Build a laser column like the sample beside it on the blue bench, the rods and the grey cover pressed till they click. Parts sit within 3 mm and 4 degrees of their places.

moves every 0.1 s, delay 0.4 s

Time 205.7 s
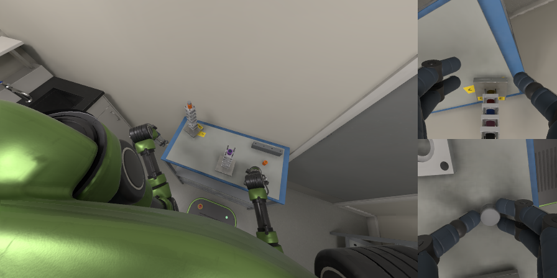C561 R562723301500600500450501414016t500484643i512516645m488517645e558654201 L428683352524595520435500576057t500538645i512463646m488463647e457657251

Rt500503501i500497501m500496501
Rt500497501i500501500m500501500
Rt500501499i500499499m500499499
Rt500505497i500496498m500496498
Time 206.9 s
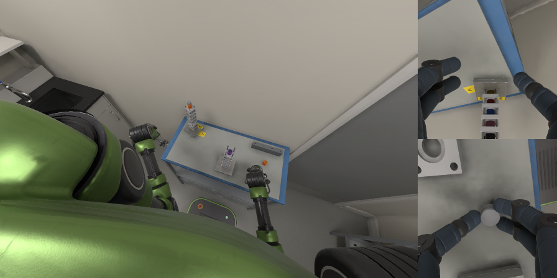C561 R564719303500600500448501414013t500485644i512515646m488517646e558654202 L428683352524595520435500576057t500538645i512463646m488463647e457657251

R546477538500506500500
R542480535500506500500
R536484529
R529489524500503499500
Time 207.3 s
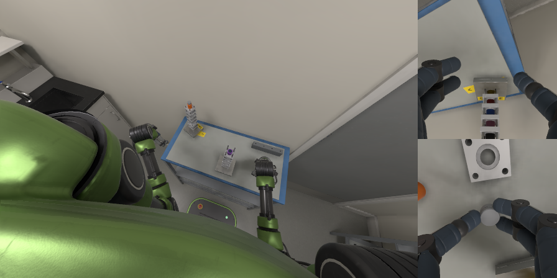C561 R576713314500600500442500419013t500485644i512515646m488516646e555657212 L428683352524595520435500576057t500538645i512463646m488463647e457657251

R520494516
R512496509
R505498503
hold
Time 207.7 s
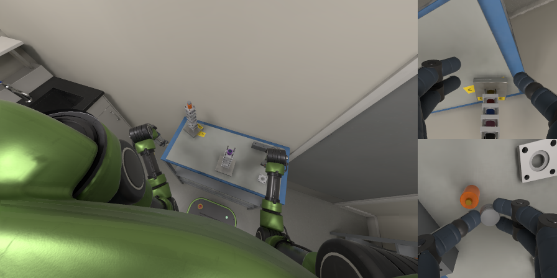C561 R589707325499600500437500422013t500485644i512515646m488516646e557657227 L428683352524595520435500576057t500538645i512463646m488463647e457657251

hold
R500504499499500501500
R500509500498500502500
R500513500497500503500
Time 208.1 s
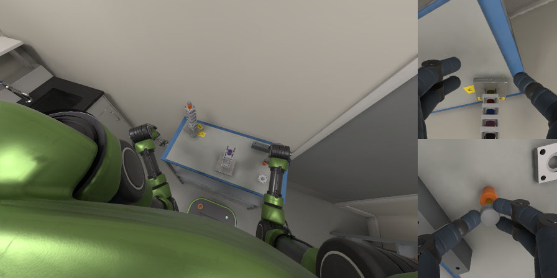C561 R593706329500600500436500423013t500485644i512515646m488516646e558657232 L428683352524595520435500576057t500538645i512463646m488463647e457657251

R501514500497500504500
R501512500
R500511499498500502500
R500509499499500501500
R500508499t500505499m500494498
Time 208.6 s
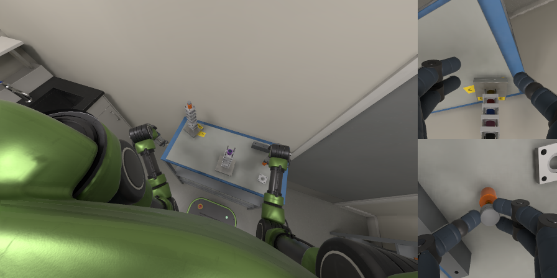C561 R593708329499600498436498423013t500485644i512515646m488516646e559657234 L428683352524595520435500576057t500538645i512463646m488463647e457657251

R500505499
hold
hold
hold
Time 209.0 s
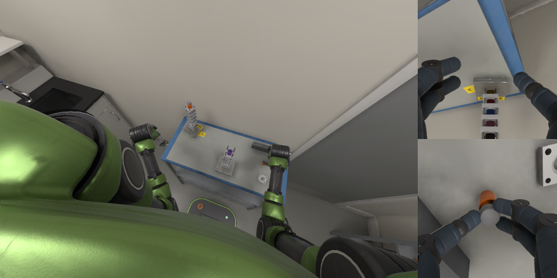C561 R593712329496600495436494423013t500485644i512515646m488516646e559657235 L428683352524595520435500576057t500538645i512463646m488463647e457657251

Rt500503499i500497499m500497499
Rt500499500i500499500m500499500
Rt500498500i500502500m500502500
Rt500497500i500503500m500503500
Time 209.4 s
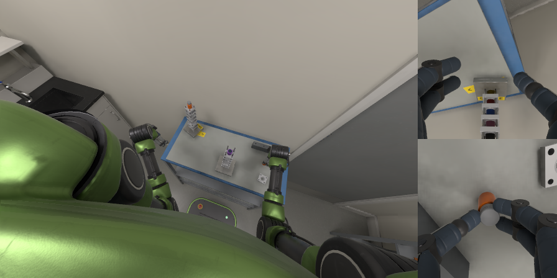C561 R593713329496600495436494423013t500485644i512514646m488516646e560657235 L428683352524595520435500576057t500538645i512463646m488463647e457657251

Rt500497500i500504500m500504500
Rt500495500i500506500m500505500
hold
Rt500496501i500504500
hold
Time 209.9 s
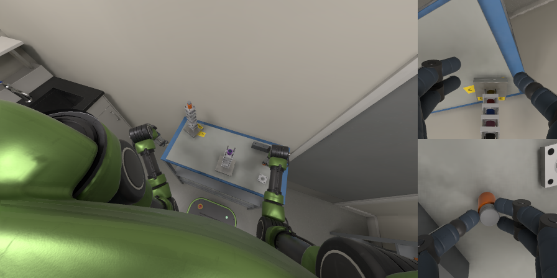C561 R593713329496600495436494423018t500482644i512516646m488518646e559657235 L428683352524595520435500576057t500538645i512463646m488463647e457657251

hold
R500495499
R500488499
R498483497
R495483493
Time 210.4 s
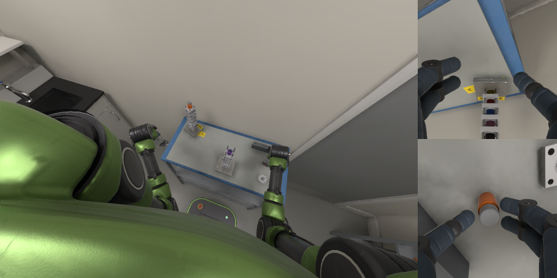C561 R593713329496600495436494423028t500477645i512522646m488522646e559657235 L428683352524595520435500576057t500538645i512463646m488463647e457657251

R490487488
R487493484
R488499485
R492506490
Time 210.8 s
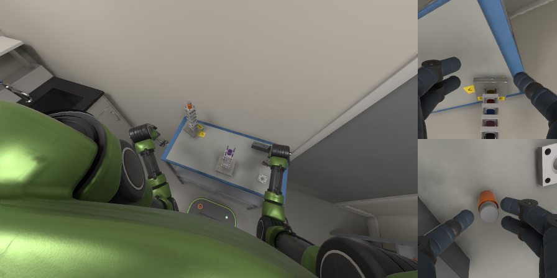C561 R593711329496600495436494423029t500476645i512523646m488522646e559657235 L428683352524595520435500576057t500538645i512463646m488463647e457657251

R497511495
R499513498
R500514499
R500516498
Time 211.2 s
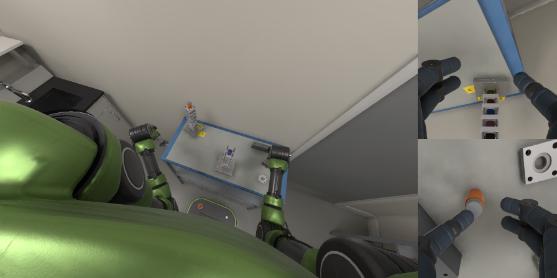C561 R590708325496600496436494423029t500476645i512523646m488522646e558657231 L428683352524595520435500576057t500538645i512463646m488463647e457657251

R499517497t500496501
Rt500494502
R498511496t500493503
R498504496t500492504
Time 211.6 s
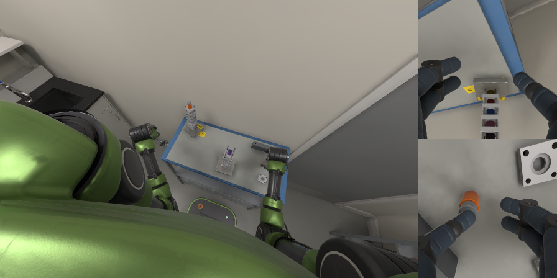C561 R589710325496600496436495423027t500479644i512523646m488522646e558657230 L428683352524595520435500576057t500538645i512463646m488463647e457657251

R498497496t500491505
R499490497t500491505
R501486500
R506486506t500495502
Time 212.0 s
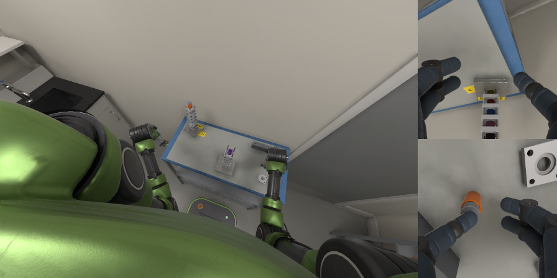C561 R590711326497600498436497423025t500480642i512523646m488522646e558657230 L429683352524595520435500576057t500538645i512463646m488463647e458657252

R509487510t500502499
R511489512t500504498
R510491510t500504498
hold
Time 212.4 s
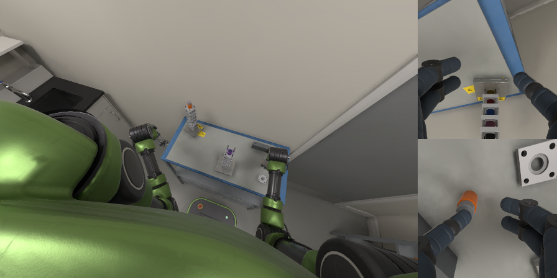C561 R589709324496600496436494423033t500472647i512523646m488522646e558657230 L428683352524595520435500576057t500538645i512463646m488463647e457657251

hold
hold
hold
R500507499502500499500t500498499i500503500m500503500
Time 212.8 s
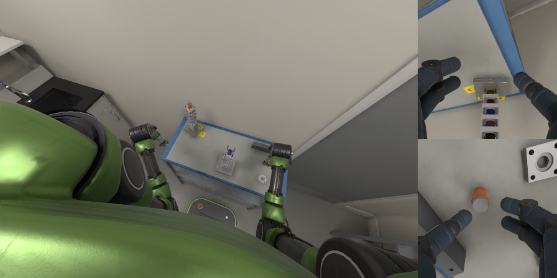C561 R591705327496600495436494423031t500474646i512523646m488522646e559657234 L428683352524595520435500576057t500538645i512463646m488463647e457657251

R500515500503500497500
R500521500504501496500t500498500
R500521500
R500519499503500498500
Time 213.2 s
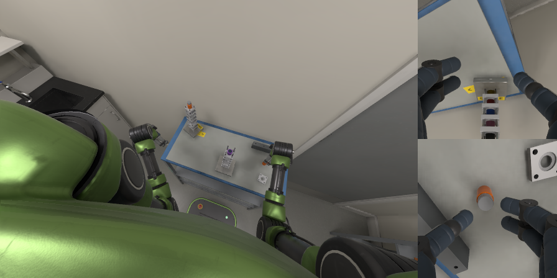C561 R593704329496600495436494423030t500475646i512523646m488522646e559657235 L428683352524595520435500576057t500538645i512463646m488463647e457657251

R500516500
R500510499501500499500
hold
R500501499
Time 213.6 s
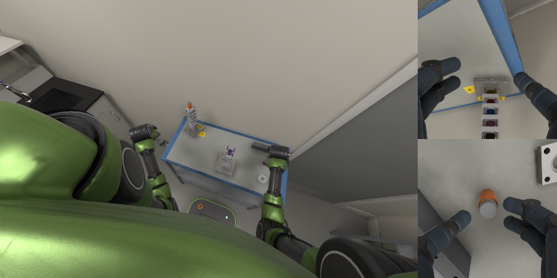C561 R593711329499600499436498424035t500473645i512525646m488525646e559657233 L428683352524595520435500576057t500538645i512463646m488463647e457657251

hold
hold
Rt500508500i500492500m500492500
Rt500502500i500499500m500499500
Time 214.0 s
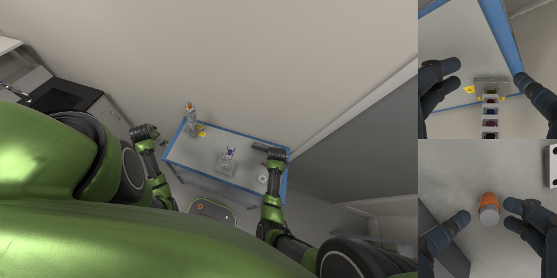C561 R593714329500600500436500423035t500473646i512525646m488525646e558657232 L428683352524595520435500576057t500538645i512463646m488463647e457657251

Rt500505499i500497500m500497500
Rt500505500i500496500m500495500
Rt500505500m500495500
Rt500504500i500496500m500495500
Rt500504500i500496500m500495500
Rt500501500i500501500m500499500
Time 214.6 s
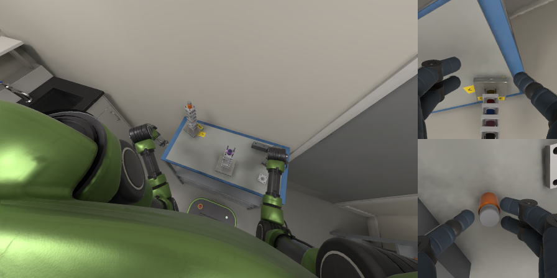C561 R593714329500600500436500423028t500477645i512522646m488522646e558657232 L428683352524595520435500576057t500538645i512463646m488463647e457657251

Rt500503499i500498499m500498499
Rt500505498i500496499m500496499
R500496498500499500500t500503499i500498500m500498499
R499489496500498500500t500503499i500498500m500497499
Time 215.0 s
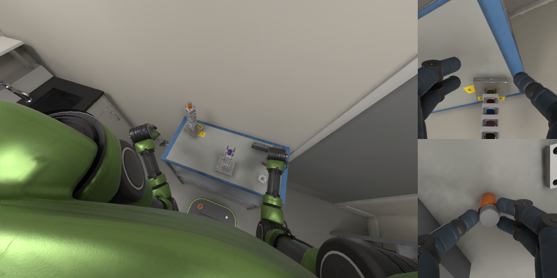C561 R593714329500600500436500423018t500482645i512518646m488517646e558657232 L428683352524595520435500576057t500538645i512463646m488463647e457657251

R496485489500497500500t500503499i500498499m500496499
R493485479500495500500t500504499i500496499
R489488467500494500500
R487489457500492500500t500505499m500496499
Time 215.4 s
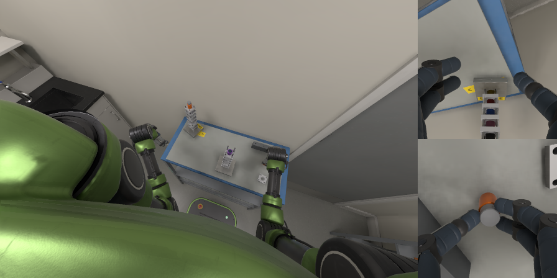C561 R593714329500600500436500423015t500484645i512516646m488516646e558657232 L428683352524595520435500576057t500538645i512463646m488463647e457657251

R485490453500492500500
R485490454500492500500m500495499
R486491460500494500500t500506498i500495499m500494498
R489492467500495500500i500495498
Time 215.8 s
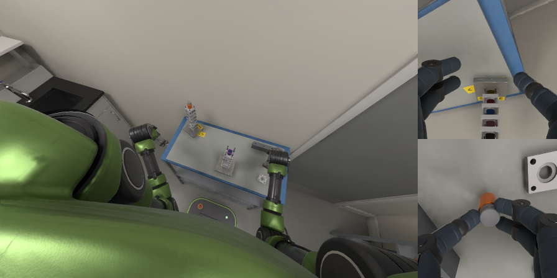C561 R590709322500600500440500420014t500484645i512516646m488516646e557657226 L428683352524595520435500576057t500538645i512463646m488463647e457657251

R493494477t500507497i500494498m500493497
R496496486
Rt500505499i500497499m500496499
Rt500504499
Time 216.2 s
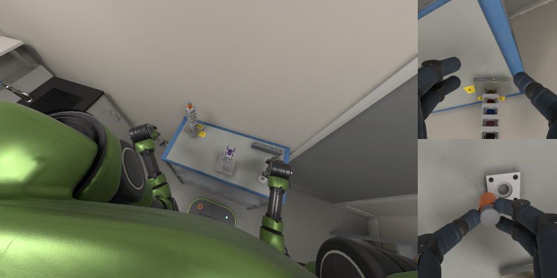C561 R586706308500600500447500415013t500485645i512515646m488515647e553656212 L428683352524595520435500576057t500538645i512463646m488463647e457657251

hold
Rt500505498
R500501499
R500505499499500501500
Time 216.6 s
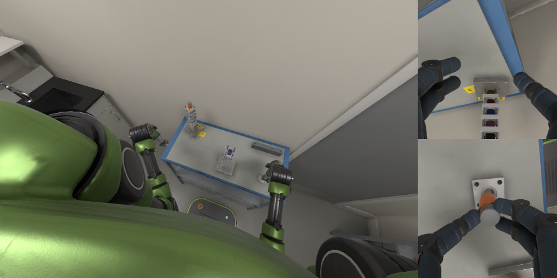C561 R585705304500600500449500414013t500485645i512515646m488515646e551655206 L428683352524595520436500576057t500538645i512463646m488463647e457657251

R500511499
R500514500498500501500
R501514500
R501512500
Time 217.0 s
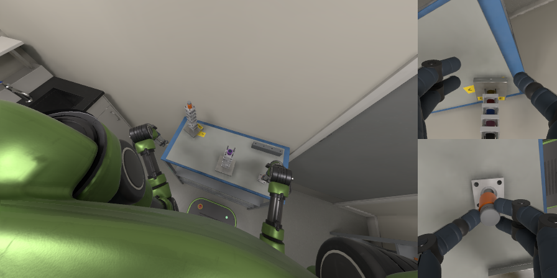C561 R585705304500600500449500414013t500485645i512515646m488515647e551655206 L428683352524595520435500576057t500538645i512463646m488463647e457657251

R501510499
R500507499
R500504499500500500500
hold
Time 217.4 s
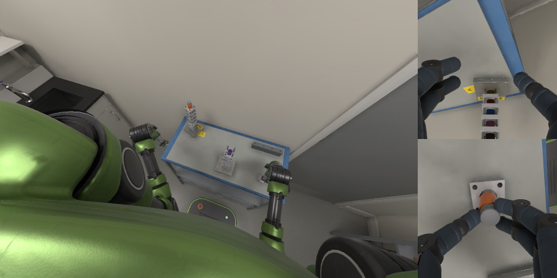C561 R585710304499600498449498414013t500485645i512515646m488515647e551655207 L428683352524595520435500576057t500538645i512463646m488463647e457657251

hold
R500499499
hold
Rt500502499i500498499m500498499
